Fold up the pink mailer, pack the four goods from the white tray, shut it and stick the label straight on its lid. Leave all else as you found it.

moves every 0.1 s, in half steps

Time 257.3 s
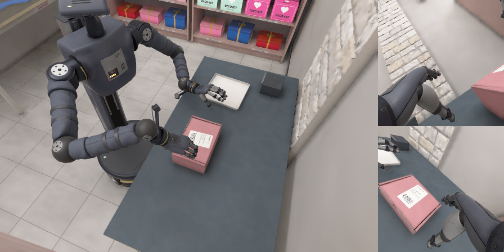C554 R496699373501598517600500497096t515488623i521606624m504606625r487607622l473601604e395675356 L540715449570547446463588528096t515512623i521394624m504394625r487393622l472396602e484719562

hold
hold
hold
hold
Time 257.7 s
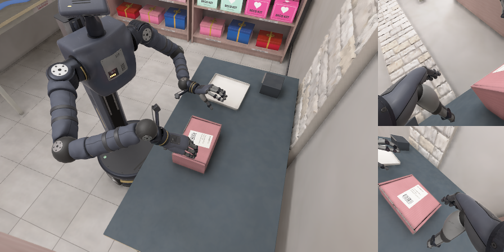C554 R496699373500598517600500497096t515488623i521606624m504606625r487607622l473602604e396675356 L540715449570547446463588528096t515512623i521394624m504394625r487393622l472396602e484719562

hold
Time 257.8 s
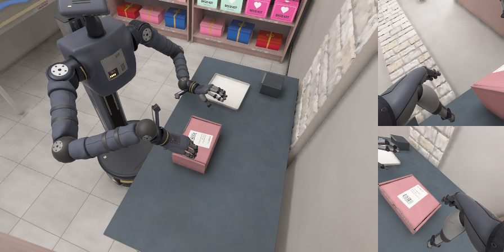C554 R496699373500598517600500497096t515488623i521606624m504606625r487607622l473602604e396675356 L540715449570547446463588528096t515512623i521394624m504394625r487393622l472396602e484719562

hold
hold
hold
hold
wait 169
done
